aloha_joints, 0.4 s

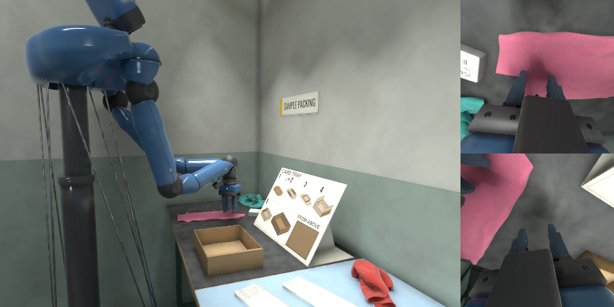R joints -9 10 97 0 -107 -14, 490 -152 72, 0 0 -100, 39 -92 0, 40. L joints -27 32 59 0 -91 -96, 561 -34 41, 0 0 -100, -83 55 0, 40. Torso joints 722. Base. Camera -213 -1199 462, 56 83 -10, 83 -56 -1
[-0.480, 0.555, 1.032, -0.003, -1.582, -1.680, 0.42, -0.155, 0.177, 1.700, 0.002, -1.876, -0.244, 0.42, 0.722, 0.000, 0.000, 0.000]

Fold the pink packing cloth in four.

[-0.453, 0.432, 1.255, -0.004, -1.685, -1.499, 0.42, -0.176, 0.198, 1.672, 0.003, -1.869, -0.139, 0.42, 0.722, 0.000, 0.000, 0.000]
